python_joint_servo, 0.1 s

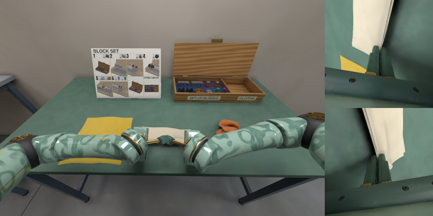R joints 82 32 -101 132 71 -116 55, 424 -105 888, 57 -3 -82, 82 -7 57, 3. L joints 67 30 -84 128 68 -120 36, 436 75 889, 56 -5 -83, -82 7 -56, 3. Torso joints 302. Base. Head 0 43. Camera 163 0 1343, 73 0 -68, 0 -100 0
right.servo_j([1.434, 0.564, -1.768, 2.306, 1.240, -2.018, 0.968])
right.gripper.move(0.003)
left.servo_j([1.168, 0.523, -1.472, 2.240, 1.188, -2.089, 0.630])
left.gripper.move(0.003)
torso.move(0.302)
base.move(0.000, 0.000, 0.000)
head.move(-0.002, 0.750)

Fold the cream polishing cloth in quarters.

right.servo_j([1.416, 0.558, -1.794, 2.320, 1.205, -2.051, 1.008])
right.gripper.move(0.001)
left.servo_j([1.149, 0.522, -1.493, 2.257, 1.148, -2.111, 0.658])
left.gripper.move(0.002)
head.move(0.000, 0.750)
